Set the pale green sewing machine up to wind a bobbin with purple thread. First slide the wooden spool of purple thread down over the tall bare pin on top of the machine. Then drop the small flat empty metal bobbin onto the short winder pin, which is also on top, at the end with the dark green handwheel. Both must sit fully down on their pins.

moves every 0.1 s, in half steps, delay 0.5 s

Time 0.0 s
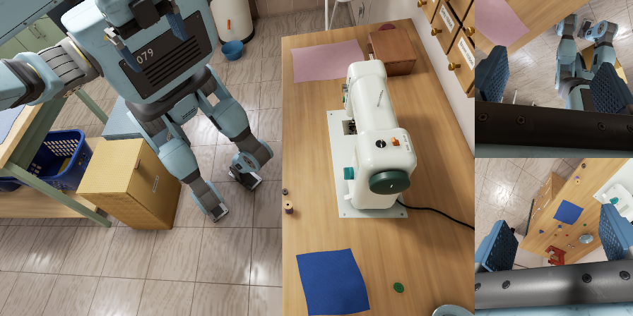C554 R449570366500600500577500564094e362540319 L540572428500600500424500436094e538527528

hold
R506514498502508502500
R516538493504520502493
R529564487508538504500
R537584484512554507496e522520491
R543592484516566507500e523524489
R543592486518572505496e521530487
R541588486518574501500e513532485
R539584486518574499496e507532484
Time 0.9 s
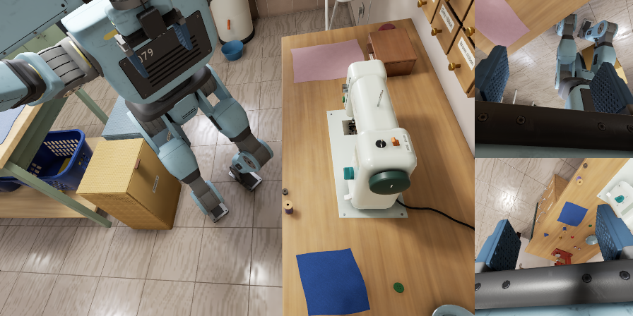C554 R451576365499600502583500555087e363542318 L540572428500600500424500436094e538527528

R539582486518576495500e503530486
R539580486518576493497e499528488
R539576488516574491500e497524488
R537574486515574489496e498518492
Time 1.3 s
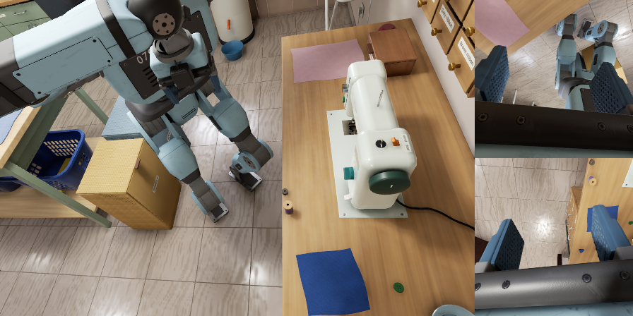C554 R461596362498599515600500507079e369547316 L540572428500600500424500436094e538527528

R537576484515576485500e500510496
R537576484513576483496
R533572485509570484500
R529566485505564484500
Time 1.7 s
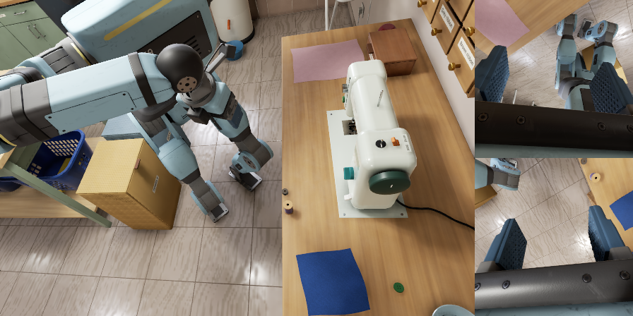C554 R469614359514596526587500451072e370554313 L540572428500600500424500436094e538527528

R529562485503560484497
R527560487503556484500e540512504
R525560487501554486500e525574475
R523568481499558484497e525604469
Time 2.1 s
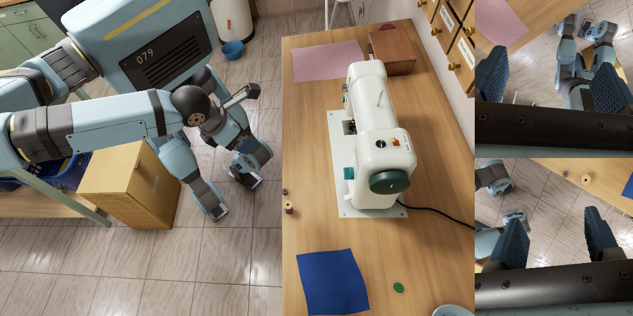C554 R477631355538590520547500412064e371556312 L540572428500600500424500436094e538527528

R527584475497566482500e541616478
R533596477493572482500e560620491
R533602479491570484500e568624503
R529606481491558486500e567616515
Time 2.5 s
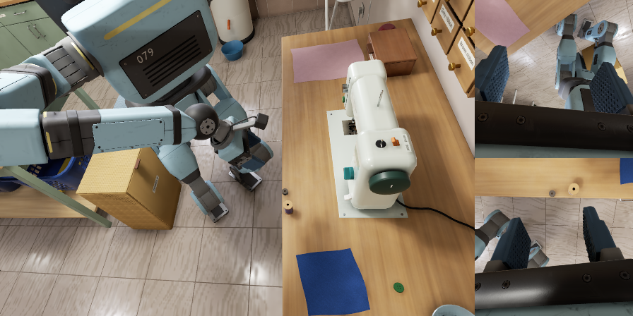C554 R483645353552585502504500400061e379554314 L540572428500600500424500436094e538527528

R525604483494534490500e551594516 Le500504500
R521592487496514496500e533576516
R516572493e523554513
R510548496e514532509
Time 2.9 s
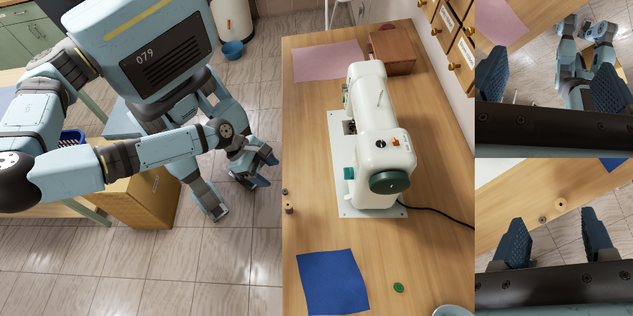C554 R489665348556578472455500411058e389579310 L540572428500600500424500436094e538527528

R504522498
hold
hold
hold
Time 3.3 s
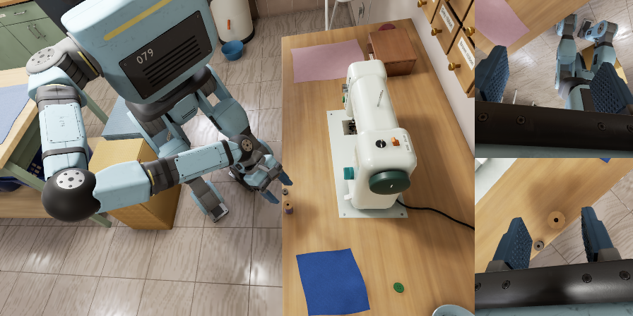C554 R495686344552574457436500423058e400600313 L540572427500600500424500436094e538527528

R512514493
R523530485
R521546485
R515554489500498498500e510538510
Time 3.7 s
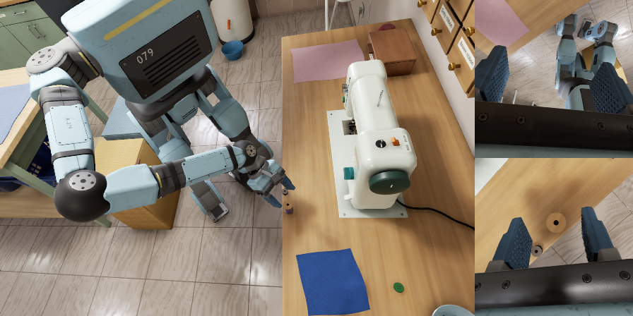C554 R495691344552574457436500423058e402604314 L540572428500600500424500436094e538527528

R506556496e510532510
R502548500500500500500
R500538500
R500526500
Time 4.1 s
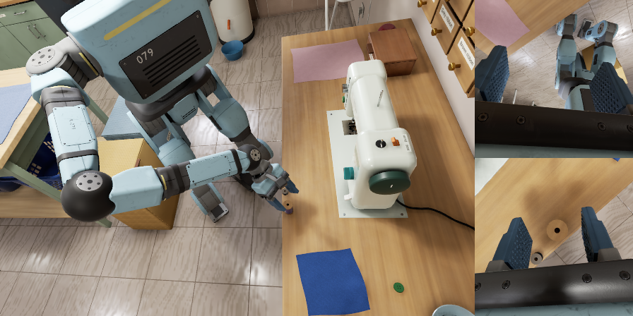C554 R499695342552574457436500423058e403607315 L540572428500600500424500436094e538527528

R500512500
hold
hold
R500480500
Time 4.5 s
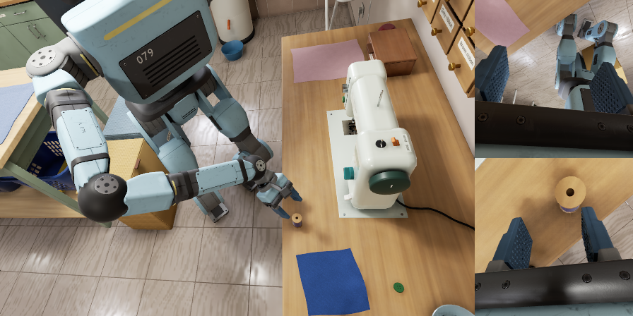C554 R500706341552574457437500423058e405615317 L540572428500600500424500436094e538527528

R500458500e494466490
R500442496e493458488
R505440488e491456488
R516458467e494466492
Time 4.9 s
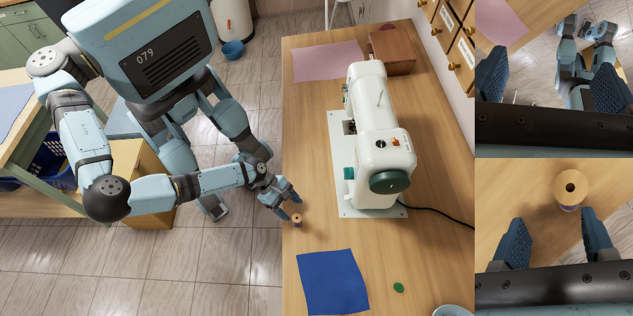C554 R500709341552574457437500423058e405617318 L540572428500600500424500436094e538527528

R524482451e496482496
R522514453e502508502
R518540465e510524508
R509552484e510534510
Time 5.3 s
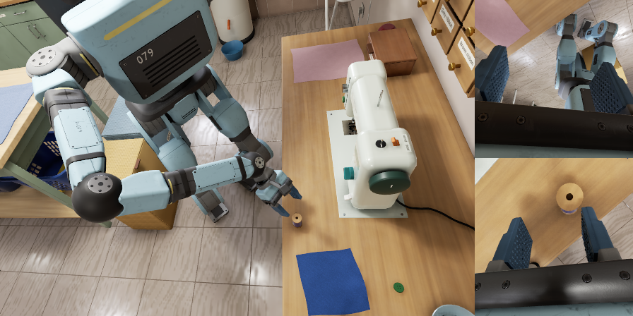C554 R500699340552574457437500422058e404612316 L540572428500600500424500436094e538527528

R502550496e508536510
R498542500e504532508
R500528500e504522506
R500516500e504510504
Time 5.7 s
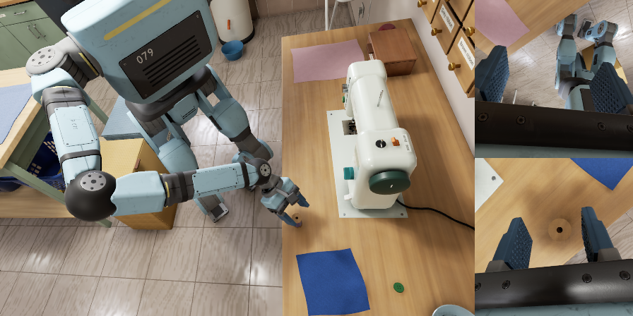C554 R504698331552574457437500423058e404608316 L540572428500600500424500436094e538527528

hold
hold
hold
R500500502500500500460
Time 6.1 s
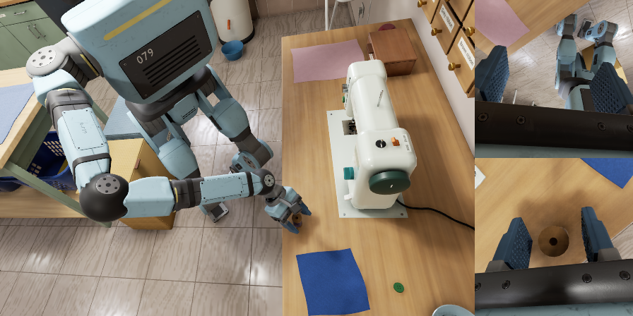C554 R505708330552574457437500423058e406615318 L540572428500600500424500436094e538527528

R500500500500500500460
R500500500500500500460
R500500500500500500460
R500500500500500500471
hold
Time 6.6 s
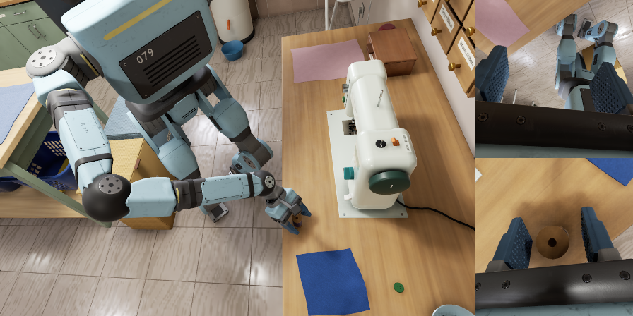C554 R505709330552574457437500423058e406617318 L540572428500600500424500436094e538527528

R500484500
R500458500
R504434504e498452490
R510414510e498440490
R517404515500498500500e502438494
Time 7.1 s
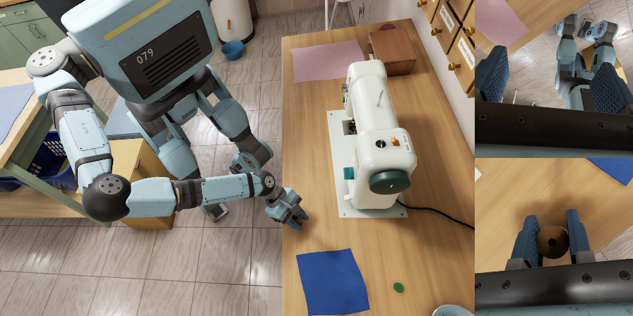C554 R505709330552574457437500423029e406617318 L540572428500600500424500436094e538527528

R523404521500494500500e506434498
R527406525500490500500e508436500
R531406527500488500500e508438504
R531404527500486500500e506432506
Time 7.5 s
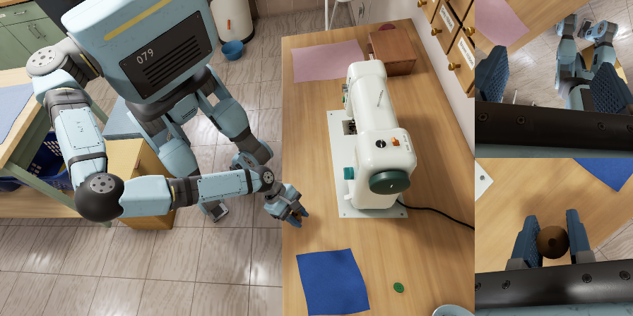C554 R505701330553574457437500422029e405611317 L540572428500600500424500436094e538527528

R529406527500484500500e506436508
R531406529500482500500e506440510
R533406531502482500500e505440512
R535410534502482500500e509444516
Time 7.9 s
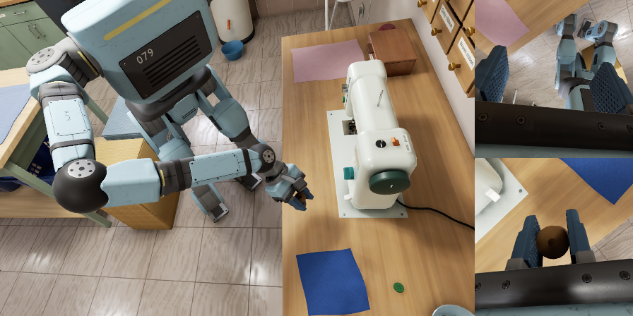C554 R510680335554573459440500420029e406597316 L540572428500600500424500436094e538527528

R540412536500480500500e515450521
R546420544500480500500e521458525
R554426550500482500500e531468529
R560438555500482500500e539478534
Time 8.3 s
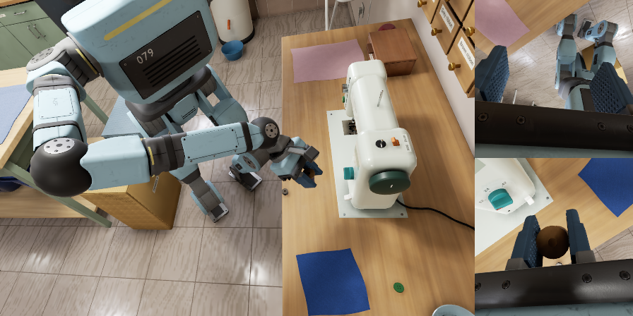C554 R517658341559573466450500413029e407582318 L540572428500600500424500436094e538527528

R563446561500482498500e546484540
R567460565500484498500e552494544
R571470567500484500500e558504549
R573480569500484500500e562512553
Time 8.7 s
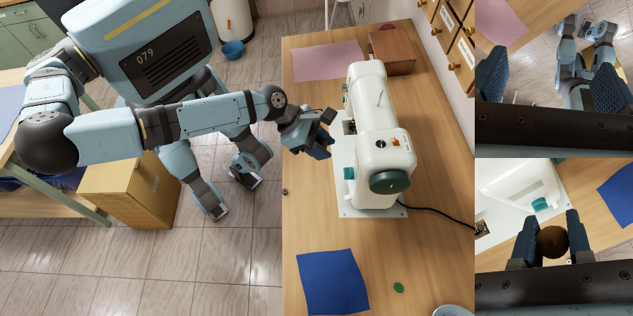C554 R526639350563574476464500407029e410571322 L540572428500600500424500436094e538527528

R573490569500486498500e562518557
R563496561500490498500
R544498542
R527500525
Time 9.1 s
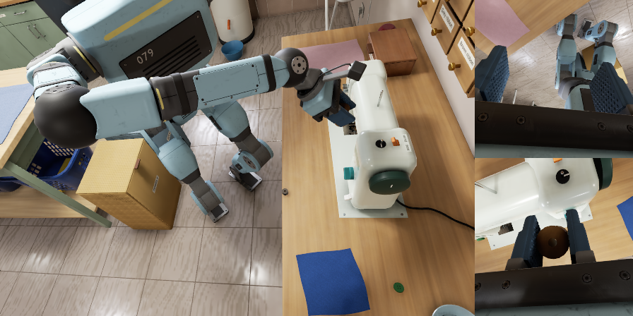C554 R540627363566574484476500403029e421567331 L540572428500600500424500436094e538527528

R513500513
R506500504
R504500502
R502500502
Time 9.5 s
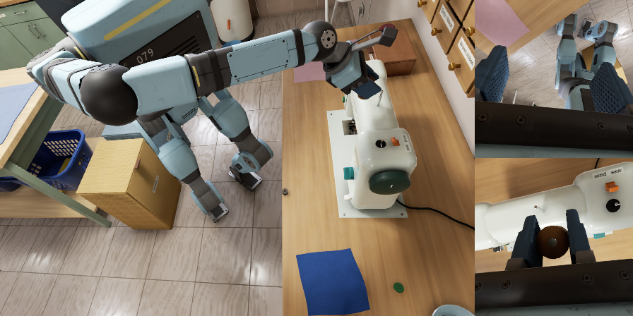C554 R555624378567574491487500401029e434571343 L540572428500600500424500436094e538527528

hold
hold
R500500500
hold
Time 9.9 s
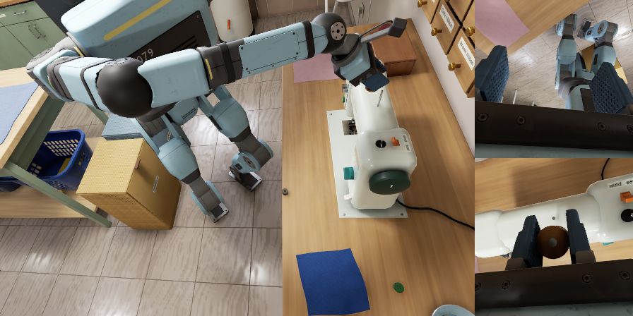C554 R559624381567574491487500401029e437572347 L540572428500600500424500436094e538527528

R506502500
R516502499
R522504499
R524508499
R520510499
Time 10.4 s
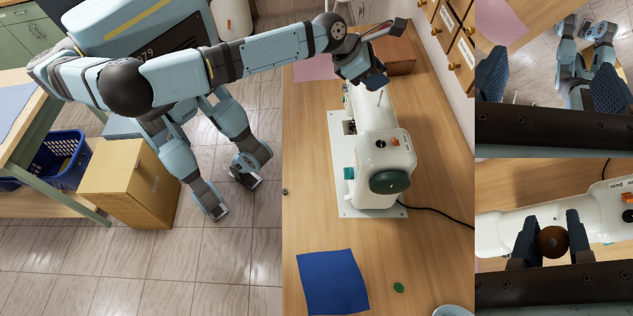C554 R559624382567574491487500401029e437572347 L540572428500600500424500436094e538527528

R514512501
R506508498
hold
R500500500
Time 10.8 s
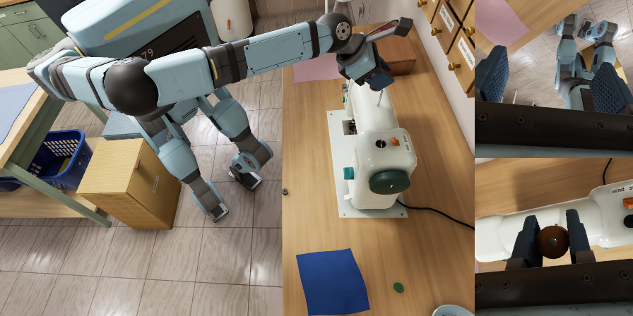C554 R562625381567574491487500401029e439574349 L540572428500600500424500436094e538527528

hold
hold
R500502500
R500506500
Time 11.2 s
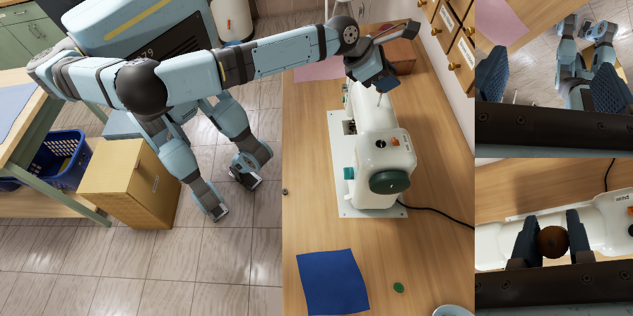C554 R566627381567574491487500401029e442577352 L540572428500600500424500436094e538527528

R500510500
R500514500
R500522500
R500530500
R500536500
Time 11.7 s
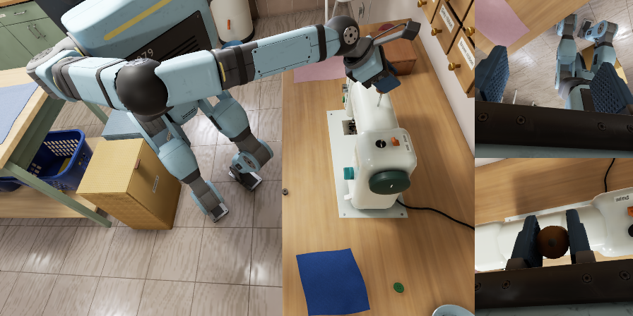C554 R566627381567574491487500401029e442577352 L540572428500600500424500436094e538527528

R500540500
R500538500
R498532500
R498520500
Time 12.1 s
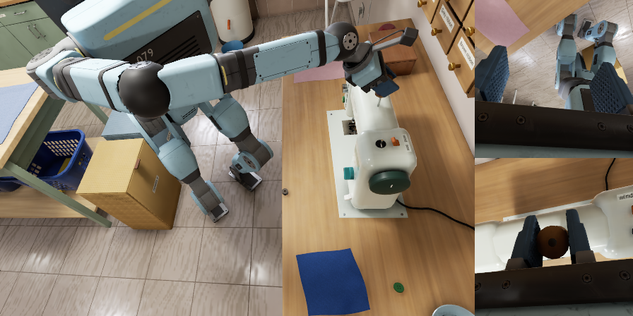C554 R566631381567574491487500401029e442579352 L540572428500600500424500436094e538527528

R500512500
hold
hold
hold
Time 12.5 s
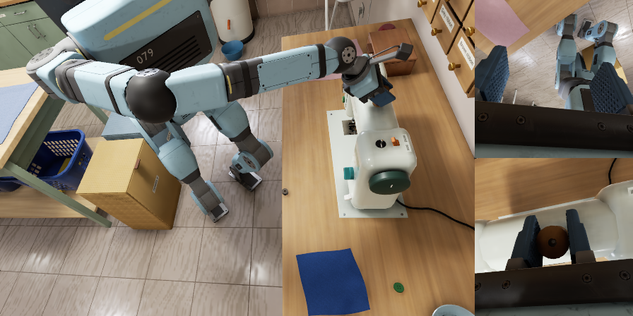C554 R566640381567574491487501401029e443583352 L540572428500600500424500436094e538527528

R500500498500500500517
hold
R500500500
hold
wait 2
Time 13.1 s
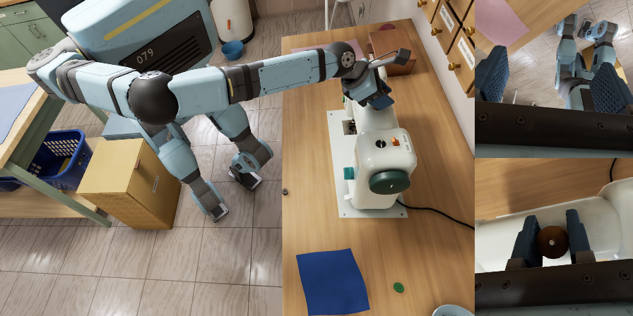C554 R566642381567574491487500401029e443585352 L540572428500600500424500436094e538527528

R500486500
R500458500
R492434498
R480418495e479442485
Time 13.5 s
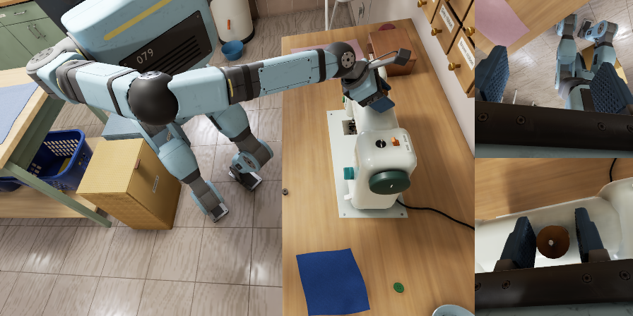C554 R566642381567574491487500401046e443585352 L540572428500600500424500436094e538527528

R454430488e463440466
R425466479500504502500
R405494470500508502500
R399504467500510500500
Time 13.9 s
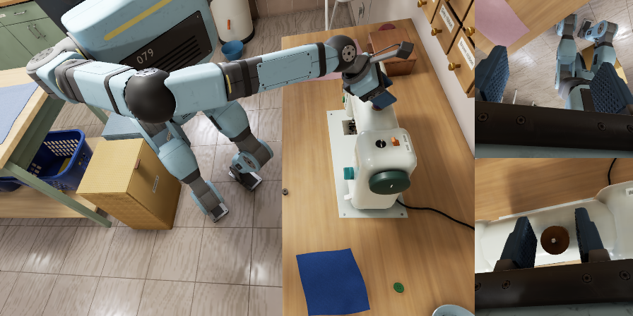C554 R566636381567574491487500401046e443583352 L540572428500600500424500436094e538527528

R399510469500512500500
R399512471500514502500e436470453
R401520472500514502500e438476457
R403532472500514500500e442492457
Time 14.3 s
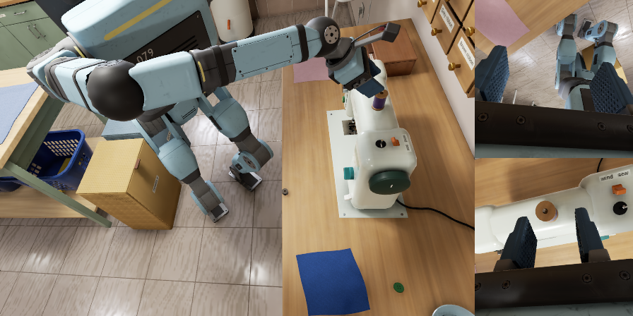C554 R553624378567574490485500401046e434571344 L540572428500600500424500436094e538527528

R409548472500516500500e450508460
R419564472500516502500e461520466
R431576479500516502500e473534471
R443588483500516502500e487550475
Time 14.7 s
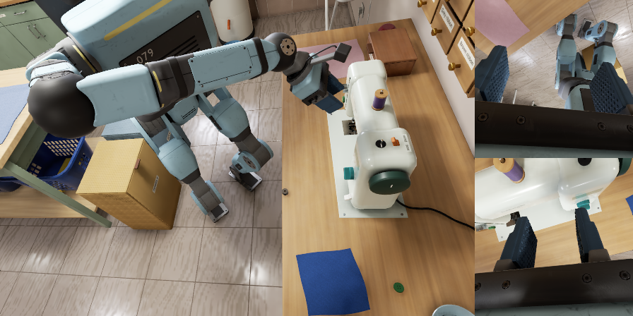C554 R531626371566573483475500403046e419563332 L540572428500600500424500436094e538527528

R457596486500514502500e497558480
R466600488500512500500e505562486
R474602491500512500500e512570493
R478602493500512500500e512572495
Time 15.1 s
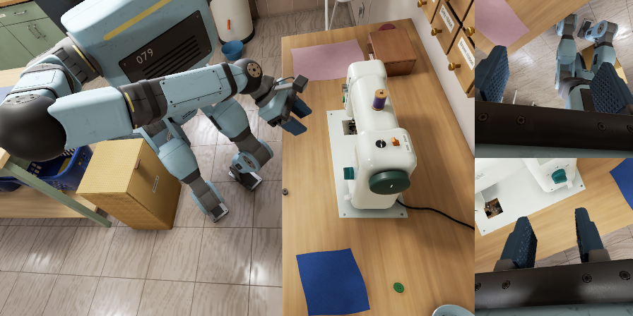C554 R512637365563573475464500407046e408564323 L540572428500600500424500436094e538527528

R480602493500508500500e512572499
R478602495e506570498
R478602495e500574498 Le498500500
R480600495e498576500
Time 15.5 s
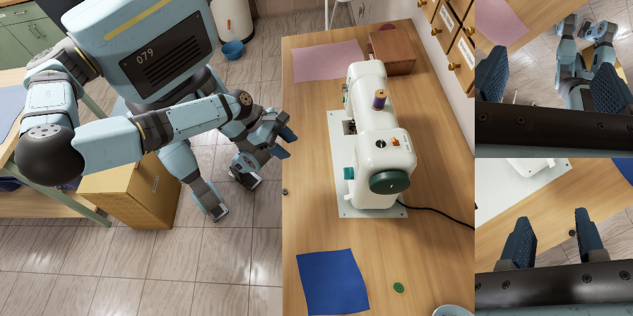C554 R502658362561573469455500411046e407576319 L540572428500600500424500436094e538527528

R482588495e498562502
R486570495e496550502
R490544498e498530502
R496518500e500516502
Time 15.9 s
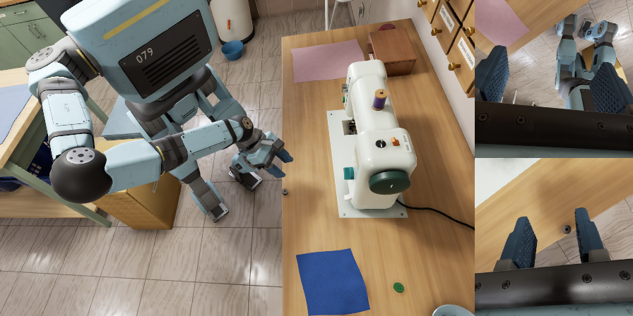C554 R498681361559573466451500413046e409592318 L540572428500600500424500436094e538526528

Re500502500
hold
hold
R510516496500502500497
